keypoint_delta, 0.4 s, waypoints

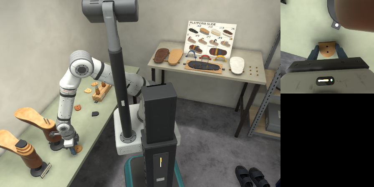R -447 1024 704, 0 100 0, -13 0 99, 56. Base. Camera 1037, -4 66 75, 100 5 0

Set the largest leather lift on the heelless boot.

R505349527491500509506500488 B500500500
